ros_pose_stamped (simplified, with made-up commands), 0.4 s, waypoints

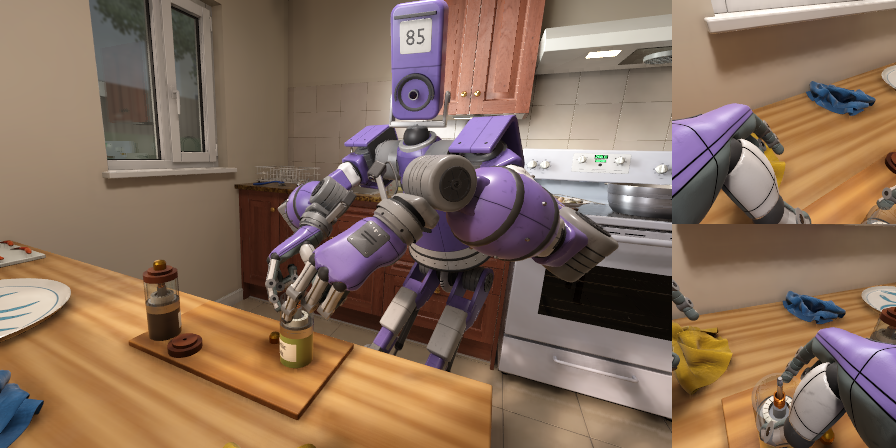R 581 130 120, 16 49 -86, 95 -30 0, 33, tips 17 15 124, 18 80 125, 7 45 63, -10 43 56. L 633 246 176, 10 -49 -87, -98 -18 -1, 47, tips 15 -4 124, 15 -89 125, 6 -44 74, -10 -40 66. Base. Camera 871 561 368, -64 -74 -21, -76 65 3
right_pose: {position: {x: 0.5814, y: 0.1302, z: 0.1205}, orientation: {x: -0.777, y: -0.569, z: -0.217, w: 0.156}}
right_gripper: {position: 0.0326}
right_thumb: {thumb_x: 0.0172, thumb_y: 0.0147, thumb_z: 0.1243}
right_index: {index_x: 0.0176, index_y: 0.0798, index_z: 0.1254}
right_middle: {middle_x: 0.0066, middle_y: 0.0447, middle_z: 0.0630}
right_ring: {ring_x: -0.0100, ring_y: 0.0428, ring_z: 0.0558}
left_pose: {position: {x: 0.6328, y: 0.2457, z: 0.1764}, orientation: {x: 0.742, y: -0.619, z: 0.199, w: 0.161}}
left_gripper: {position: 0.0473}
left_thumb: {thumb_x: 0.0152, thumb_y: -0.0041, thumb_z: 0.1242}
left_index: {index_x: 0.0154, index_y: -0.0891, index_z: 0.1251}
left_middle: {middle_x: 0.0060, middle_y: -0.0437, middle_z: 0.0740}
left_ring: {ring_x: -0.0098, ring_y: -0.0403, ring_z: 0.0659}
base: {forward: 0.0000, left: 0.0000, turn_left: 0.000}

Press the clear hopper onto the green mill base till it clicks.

right_pose: {position: {x: 0.5829, y: 0.1304, z: 0.1180}, orientation: {x: -0.777, y: -0.569, z: -0.219, w: 0.157}}
right_gripper: {position: 0.0177}
right_thumb: {thumb_x: 0.0176, thumb_y: 0.0531, thumb_z: 0.1133}
right_index: {index_x: 0.0192, index_y: 0.0429, index_z: 0.1143}
right_middle: {middle_x: 0.0066, middle_y: 0.0448, middle_z: 0.0630}
right_ring: {ring_x: -0.0100, ring_y: 0.0428, ring_z: 0.0555}
left_pose: {position: {x: 0.6339, y: 0.2459, z: 0.1757}, orientation: {x: 0.743, y: -0.619, z: 0.199, w: 0.162}}
left_gripper: {position: 0.0472}
left_thumb: {thumb_x: 0.0153, thumb_y: -0.0040, thumb_z: 0.1242}
left_middle: {middle_x: 0.0060, middle_y: -0.0437, middle_z: 0.0741}
left_ring: {ring_x: -0.0098, ring_y: -0.0403, ring_z: 0.0660}
base: {forward: 0.0000, left: -0.0002, turn_left: 0.000}
